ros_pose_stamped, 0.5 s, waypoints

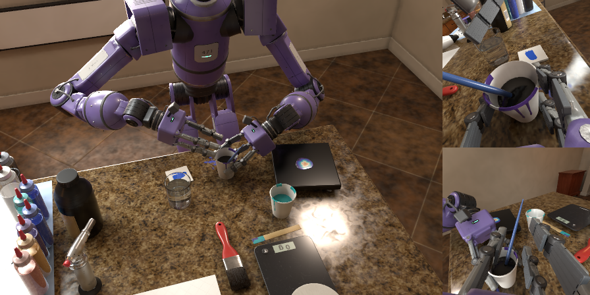R 493 -73 169, 46 84 -29, 79 -54 -29, 36. L 473 -33 49, 17 -87 -46, -99 -13 -11, 63. Camera 1457 -260 1042, -72 16 -67, 24 97 -3
right_pose: {position: {x: 0.4935, y: -0.0735, z: 0.1691}, orientation: {x: -0.746, y: -0.299, z: -0.461, w: 0.377}}
right_gripper: {position: 0.0360}
left_pose: {position: {x: 0.4731, y: -0.0335, z: 0.0495}, orientation: {x: 0.624, y: -0.585, z: 0.419, w: 0.305}}
left_gripper: {position: 0.0626}

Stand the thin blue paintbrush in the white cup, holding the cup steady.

right_pose: {position: {x: 0.4584, y: -0.1370, z: 0.2074}, orientation: {x: -0.745, y: -0.300, z: -0.461, w: 0.377}}
left_pose: {position: {x: 0.4730, y: -0.0344, z: 0.0485}, orientation: {x: 0.624, y: -0.585, z: 0.418, w: 0.305}}
left_gripper: {position: 0.0957}
